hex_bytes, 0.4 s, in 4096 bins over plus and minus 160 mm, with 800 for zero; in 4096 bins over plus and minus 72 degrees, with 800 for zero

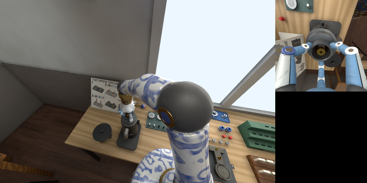R -59 583 353, 1 100 1, -62 1 -79, 53, tips 0 -35 146, 30 18 146, -29 18 146. Base. Camera 845, 0 71 70, 100 0 0

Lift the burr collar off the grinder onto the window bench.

8007F57EE7FC802528BAC800800800800800800800800800800800800
